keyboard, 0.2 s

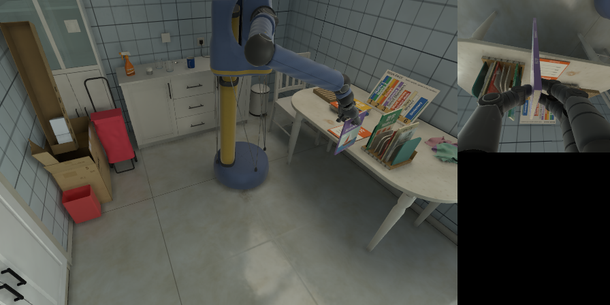R 707 743 1176, 52 76 39, -56 -5 83, 3, tips 0 -13 176, 15 13 178, -15 13 178. Base. Camera 1754, 1 64 77, 100 -1 0

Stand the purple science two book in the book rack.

> d6 f2 s43 i1 e4 l1 x3
